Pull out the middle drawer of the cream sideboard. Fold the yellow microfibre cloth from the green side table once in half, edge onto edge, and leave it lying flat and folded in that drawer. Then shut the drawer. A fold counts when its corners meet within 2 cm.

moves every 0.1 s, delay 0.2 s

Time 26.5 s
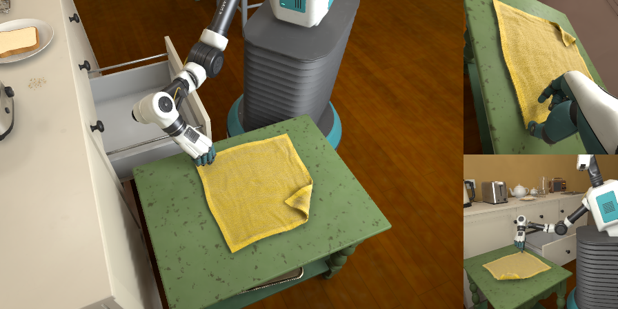C553 R476708401501600499592499461021t515522624i515572625m506544575r490540566l478539560e478672478

hold
Rt500504500i500496500
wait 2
R501501501t500504500i500496500
Ri500496500
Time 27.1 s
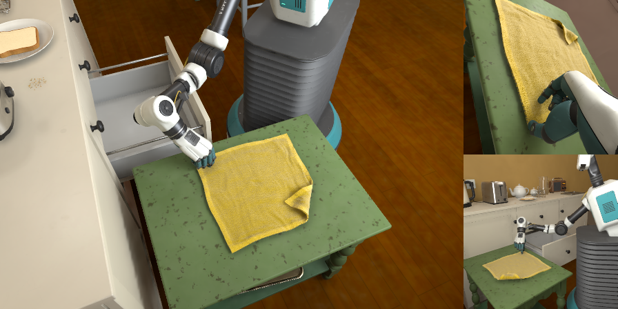C553 R476709400501600499592499461018t515524624i515570625m506544575r490540566l478539560e479672479

Rt500504500i500496500
Rt500504500i500495500
Rt500504500i500495500
Rt500504500i500494500
Rt500504500i500493500
Rt500504500i501493499
Rt500504500i501492499
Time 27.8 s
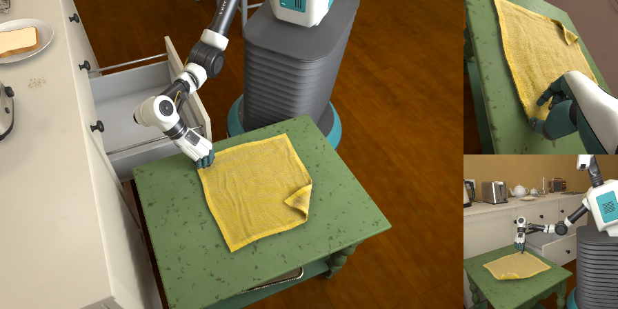C553 R476709400501600499592499461010t515530624i515565626m506544575r490540566l478539560e479672478

Rt500504500i501492499
Rt500504500
Rt500505500i500495500
Rt500505500i501495500
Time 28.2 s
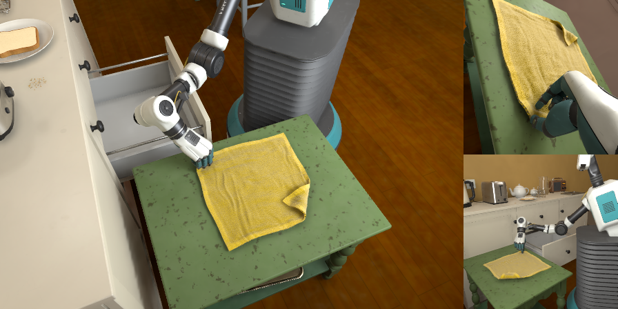C553 R476709400501600499592499461002t515533624i516557626m506544575r490540566l478539560e479672478

Rt500506500i501494500
Rt500506500i501493499
Rt500507500i501492498
Rt500507498m500500499l501500499
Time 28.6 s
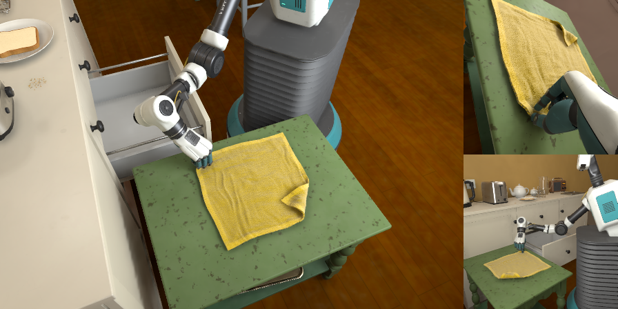C553 R476709400501600499592499461000t515537625i516554626m506544575r490540566l478539560e479672478

Rt500508497i501491497m500500497r500500497l501500498
Rt501508497l501500497
Rm500500497r500500497
Rm500500497r500500497l500501498
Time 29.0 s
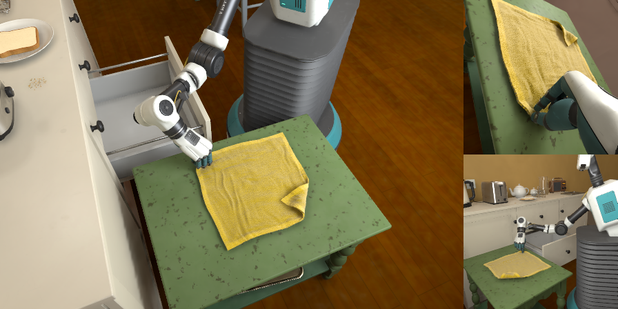C553 R476709400501600499592499461000t515537626i516553626m506544573r490540564l479539558e479672478

Rm500500497r500501498
Rl500501499
R498498502r500501499l500500499
R494491503501499499500
R488486505
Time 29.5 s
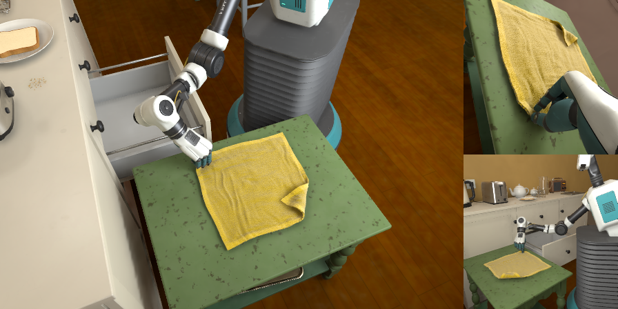C553 R476709400501600499592499461000t515537625i516553626m506544569r490541561l479540556e478672478

R481483507
R475488510500500501500
R470494512500501502500
R468499513
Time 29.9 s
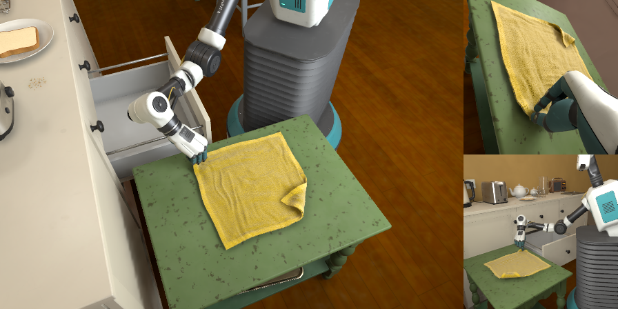C553 R470704402501600500592499462000t515537625i516553626m506544569r490541561l478540555e473669479

R467501513500502502500
R471501511500502502500
R477502509500501502500
R485501506
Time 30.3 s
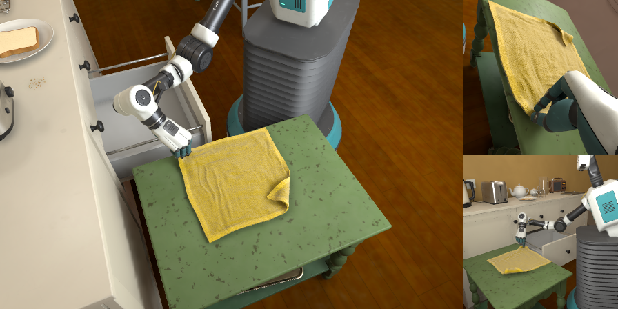C553 R458704407499600500592501460000t515537625i516553626m506544569r490541561l478540555e467667482

R493500503500500501500
hold
hold
hold
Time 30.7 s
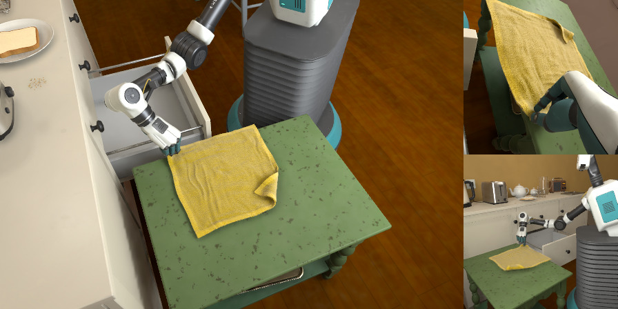C553 R452705409498600500591502459000t515537625i516553626m506544569r490541561l478540555e464666483

hold
hold
R502498501
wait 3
R502489496500503499500
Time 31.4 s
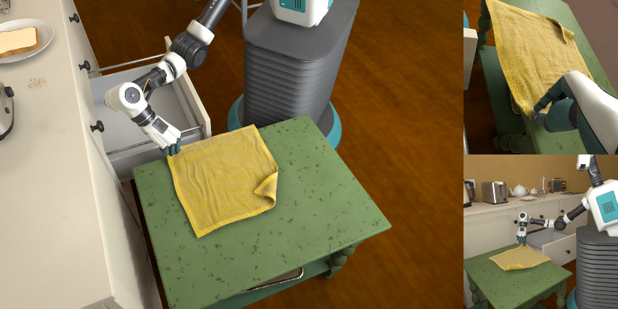C553 R452705409498600500591502459000t515537625i516553626m506544569r490541561l478540555e465666483

R504478491501506498500
R506466484501509496500
R509460480501511495500
R511458475500512494500
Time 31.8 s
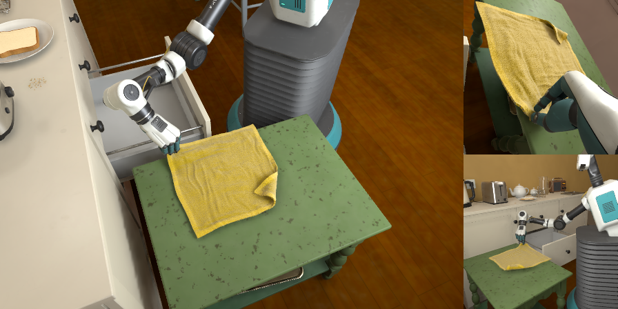C553 R453699406500600501588500453000t515537625i516553626m506544569r490541561l478540555e464664481

R513460471500513495500
R516465466499514495500
R518470464498515495500
R520478461497516495500
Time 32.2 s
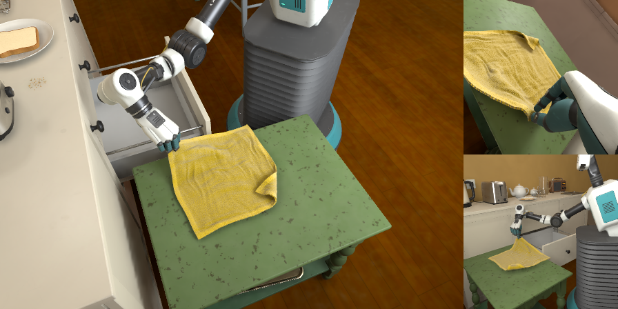C553 R458684395508600500579494439000t514537625i516553626m506544569r490541561l478540555e465658474

R521484458496517496500
R522493457497518496500
R523499457497519496500
R523508458498520496500
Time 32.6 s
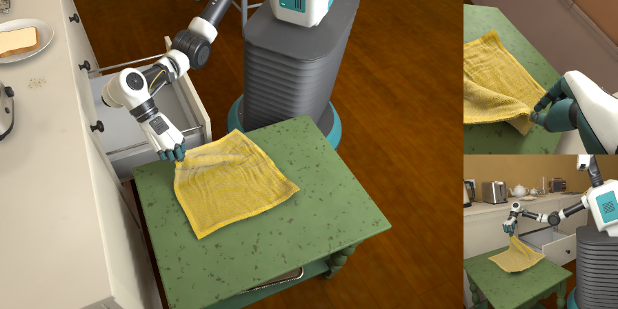C553 R466678378514599494563487424000t514537625i516553626m506544569r490541561l478540555e470654467

R522514460498520496500
R518518466498519497500
R515520472499518498500
R512521478500516498500
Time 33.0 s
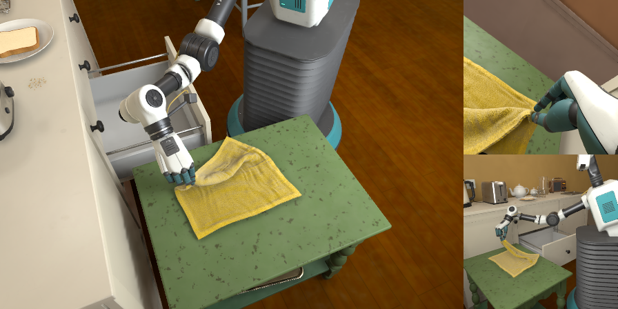C553 R474683363517598489540482410000t513537625i516553626m506544569r490541561l478540555e477653462

R510522482500515498500
R507523485500515498500
R507525487500515498500
R506525489501515498500
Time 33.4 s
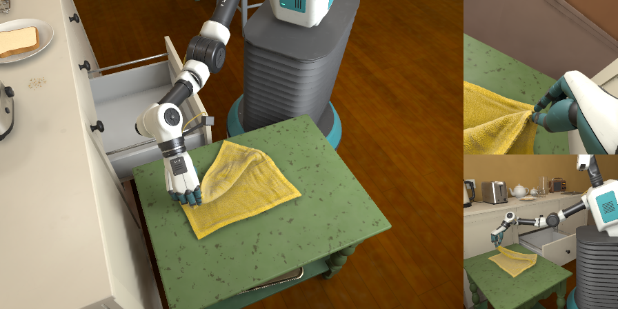C553 R478692354518597485520482404000t513537625i516553626m506544569r490541561l478540555e482653460

R506526491501515498500
R506524493500513499500
R504520495500511499500
R503511498500507500500
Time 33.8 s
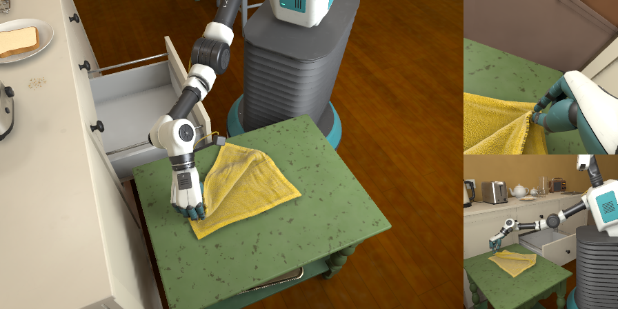C553 R480702350517597483501483401000t513537625i516553626m506544569r490541561l478540555e485654459

hold
R502499501
R501498501
hold
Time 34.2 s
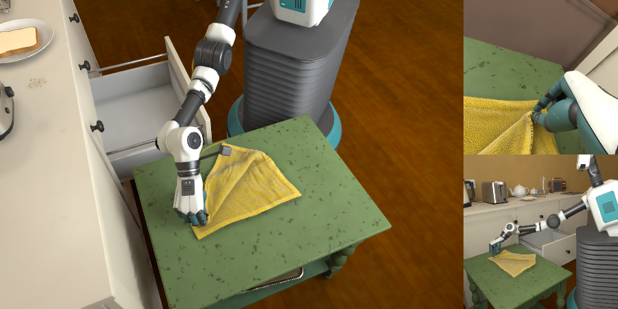C553 R480706349517597482495483402000t512537625i516553626m506544569r490541561l478540555e486654459

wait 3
R501498503
hold
R501498502
hold
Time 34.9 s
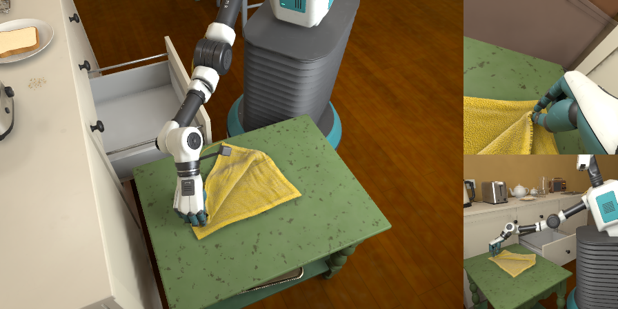C553 R480706349517597482495483402000t512537625i516553626m506544569r490541561l478540555e486655459

hold
hold
R502497500
R502497498t503508498
Rt503502499i501498499m500500501r500500501l501500501
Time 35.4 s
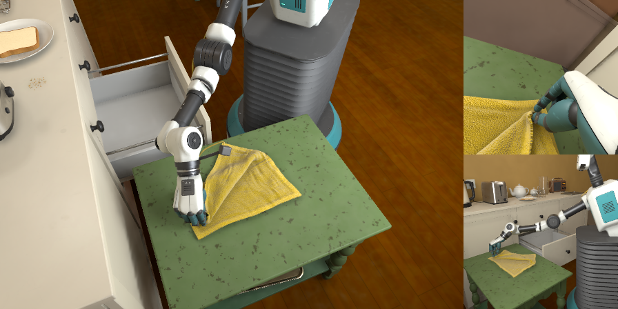C553 R480706349517597482495483402000t512537625i516553626m506544569r490541561l478540555e486654459

Rt502492499i499510500m500500504r500500502l501499502
Rt502485499i498520500m500500505l501498503
Rt501484499i498519499m500500504r500500502
Rt500490500i499511499r500500502l500500502
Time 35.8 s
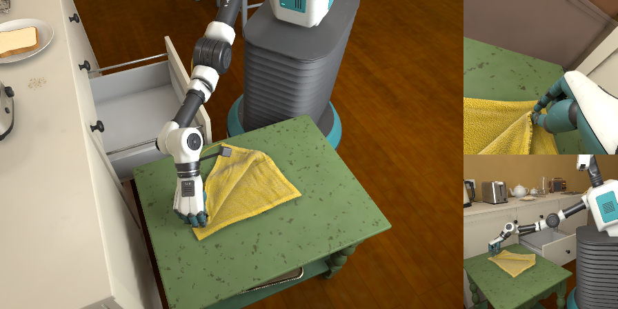C553 R480706348517597482495483402002t514534625i516557626m506544571r490541562l479539556e486652458

hold
Rr500500502
Rt501500500l500501501
Rr500499501
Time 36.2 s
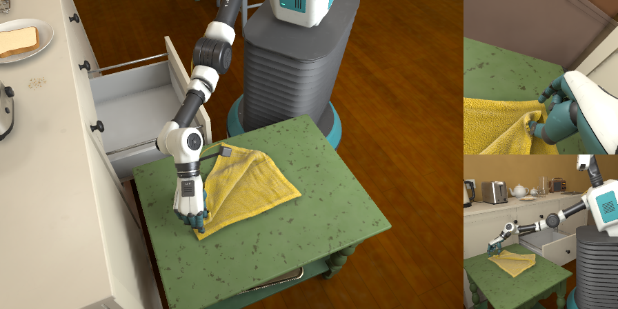C553 R480706348517597482495483402022t515521624i515572625m506544574r490541565l479539559e486652458

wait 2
R501489503499500500500
R500480505498499500500
R501471510497497499500
R503470517498496499500
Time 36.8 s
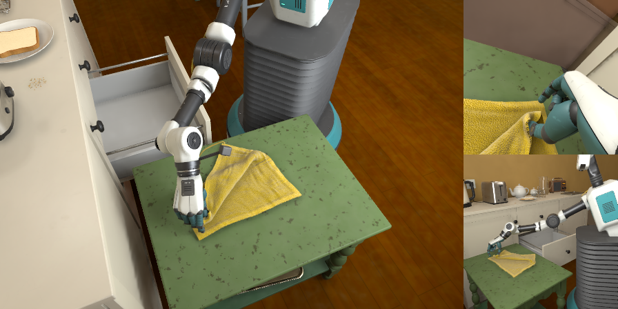C553 R480702349517597481495482402022t515521624i515572625m506544574r490540566l479539560e486655459

R506474527500493499500
R509481536503489499500
R511489544505486500500
R513494550506484500500
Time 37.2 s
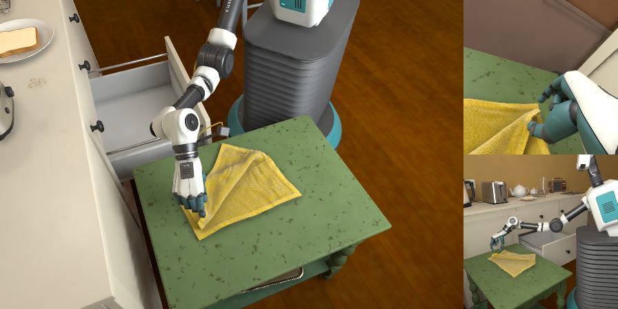C553 R482693358520596482503481402022t515521624i515572625m506544574r490540566l479539560e487664466

R515498553506483501500
R515499553505482501500
R515500553505481501500
R515501553505481502500
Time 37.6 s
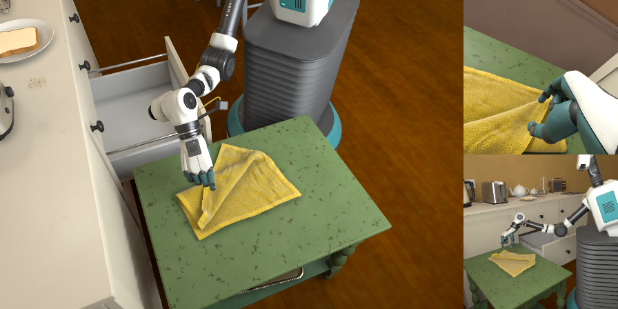C553 R487692378521598493524488404022t515521624i515573625m506544574r490540566l479539560e488674475

R515501553505481502500
R515501552505482502500
R514501549505483502500
R513501544504484502500
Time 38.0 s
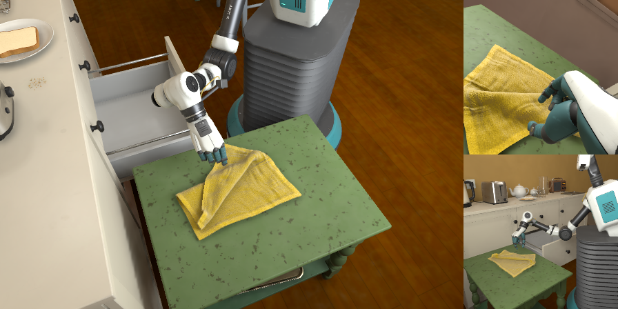C553 R492693398519598503547494412022t515521624i515573625m506544574r490540566l479539560e490680484

R510500534503488502500
R507500524502491501500
R504499513
R502499505501498500500
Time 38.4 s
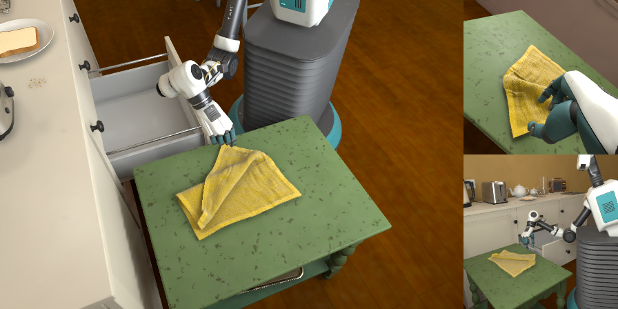C553 R496693413515598509561498421022t515521624i515573625m506544574r490540566l479539560e491684490

hold
hold
R501498500
hold
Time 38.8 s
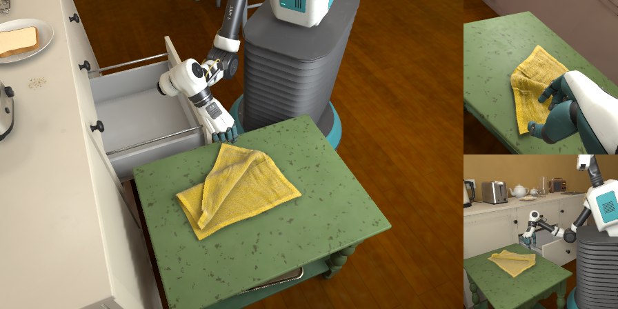C553 R496693414515598511563499422022t515521624i515573625m506544574r490540566l479539560e491684490

hold
R501498499
hold
hold
R501499500
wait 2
R501508501
R500517501
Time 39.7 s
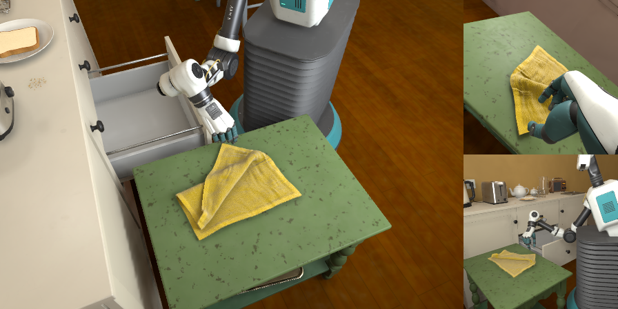C553 R496693414515598510563499422022t515521624i515573625m506544574r490540566l479539560e491684490

R500522501
R500519500
R500511500
R501505501
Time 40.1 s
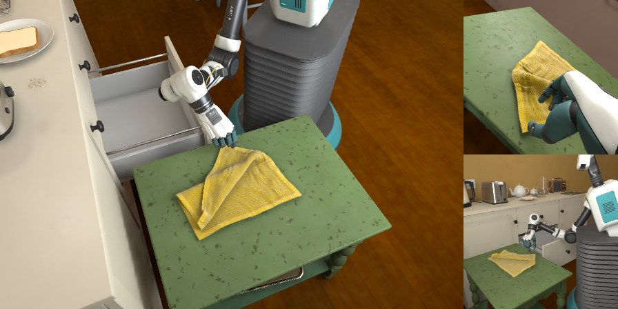C553 R496701414515598511563499422022t515521624i515573625m506544574r490540566l479539560e492686493

R501507501
R502513501
R502517500
R502516500499501501500
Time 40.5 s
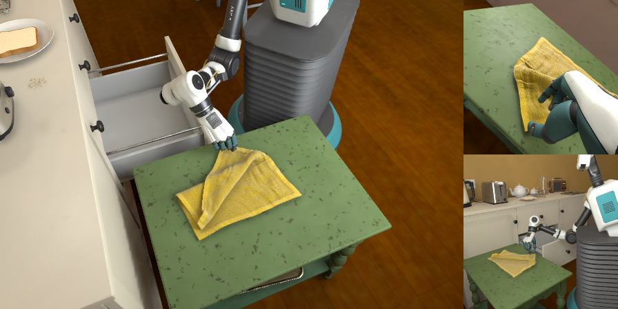C553 R496705414515598511563499422022t515521624i515573625m506544574r490540566l479539560e493687494

R501510500
hold
hold
hold
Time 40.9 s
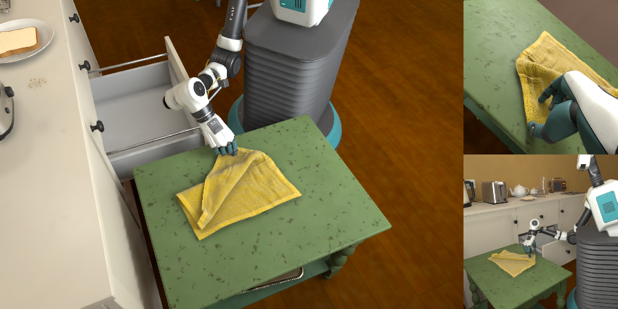C553 R496709414514599509562499422022t515521624i515572625m506544574r490540566l479539560e494687496

Rt500504500i500496500
hold
Rt500504500
Rt499504500i500496500
Rt499504500i500496500
Rt499504500i500496500
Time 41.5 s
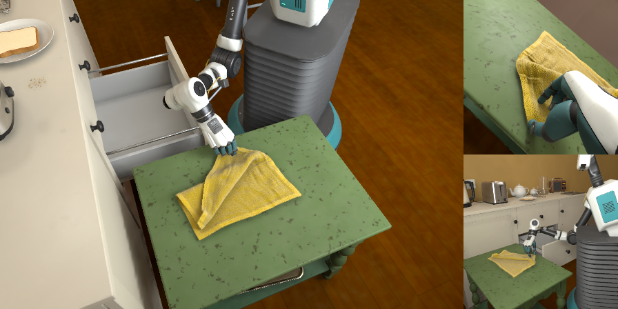C553 R496709414514599509562499422017t516525624i515570625m506544574r490540566l479539560e494687496

Rt500504500i500496500
Rt500504500i500495500
Rt499505500i500495500
Ri500495500
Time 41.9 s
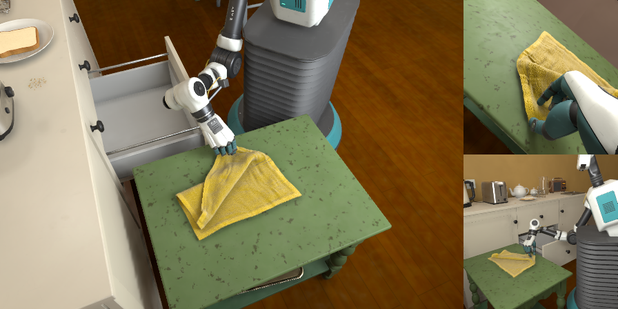C553 R496709414514599509562499422011t516529624i515566625m506544574r490540566l479539560e494687496

Rt499505500i500495500
Rt500505500i501494500
Rt500505500i501494500
Rt500505500i501494500
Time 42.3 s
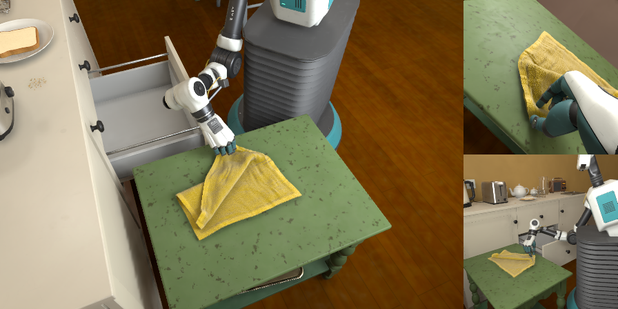C553 R496709414514599509562499422004t515534625i515560626m506544574r490540566l479539560e494687496

Rt500505500i501493500
Rt500506499i501493499
Rt500507499i501492498
Ri501495499
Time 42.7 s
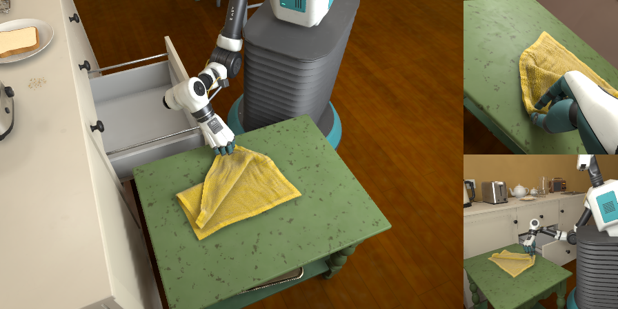C553 R496709414514599509562499422000t515537625i516556627m506544574r490540566l479539560e494687496

Rt500508498i501492498m500500499r500500499l500500499
Ri501491497m500500497r500500497l500500497
R501501501t500508497i501491497
Rm500500497r500500497
Rm500500497l500501498
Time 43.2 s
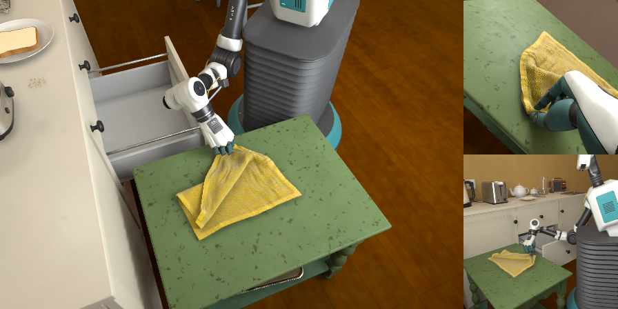C553 R496709414514599509562499422000t515537625i516555626m506544572r490540564l479539558e494687496

Rr499501498
hold
R501499500500499500500
R503492498499497499500
R506483494497494497500
